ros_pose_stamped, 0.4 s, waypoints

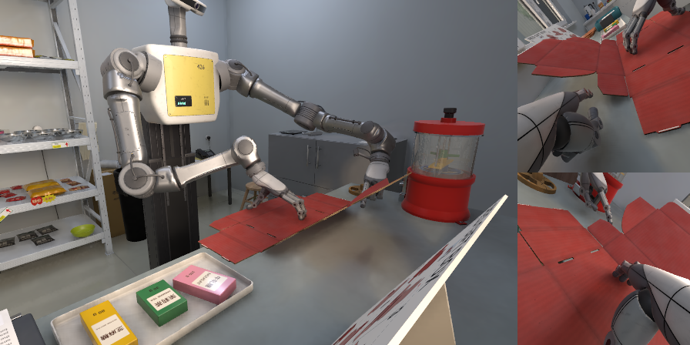R 549 9 797, -3 -1 -100, 94 33 -3, 104, tips 6 -39 115, 25 142 112, 7 143 112, -12 143 108. L 735 283 809, 2 -4 -100, -33 94 -4, 0, tips 29 -91 94, 29 -155 104, 5 -44 70, -11 -41 63. Base. Camera 1114 -641 1165, -68 69 -25, 71 70 0
right_pose: {position: {x: 0.5487, y: 0.0091, z: 0.7974}, orientation: {x: -0.578, y: -0.816, z: 0.013, w: 0.007}}
right_gripper: {position: 0.1037}
right_thumb: {thumb_x: 0.0057, thumb_y: -0.0392, thumb_z: 0.1148}
right_index: {index_x: 0.0246, index_y: 0.1425, index_z: 0.1121}
right_middle: {middle_x: 0.0067, middle_y: 0.1425, middle_z: 0.1122}
right_ring: {ring_x: -0.0115, ring_y: 0.1434, ring_z: 0.1081}
left_pose: {position: {x: 0.7354, y: 0.2834, z: 0.8089}, orientation: {x: -0.168, y: 0.986, z: -0.020, w: 0.007}}
left_gripper: {position: 0.0000}
left_thumb: {thumb_x: 0.0289, thumb_y: -0.0910, thumb_z: 0.0940}
left_index: {index_x: 0.0287, index_y: -0.1553, index_z: 0.1040}
left_middle: {middle_x: 0.0053, middle_y: -0.0437, middle_z: 0.0696}
left_ring: {ring_x: -0.0106, ring_y: -0.0411, ring_z: 0.0633}
base: {forward: 0.0000, left: 0.0000, turn_left: 0.000}

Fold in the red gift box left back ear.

right_pose: {position: {x: 0.5467, y: 0.0069, z: 0.7874}, orientation: {x: -0.578, y: -0.815, z: 0.036, w: 0.025}}
right_thumb: {thumb_x: 0.0058, thumb_y: -0.0395, thumb_z: 0.1142}
right_index: {index_x: 0.0246, index_y: 0.1424, index_z: 0.1121}
right_middle: {middle_x: 0.0073, middle_y: 0.1300, middle_z: 0.1204}
left_pose: {position: {x: 0.6938, y: 0.2881, z: 0.8187}, orientation: {x: -0.164, y: 0.985, z: 0.048, w: -0.008}}
left_thumb: {thumb_x: 0.0283, thumb_y: -0.0900, thumb_z: 0.0944}
left_index: {index_x: 0.0286, index_y: -0.1552, index_z: 0.1041}
left_middle: {middle_x: 0.0054, middle_y: -0.0432, middle_z: 0.0697}
base: {forward: 0.0000, left: -0.0002, turn_left: 0.000}
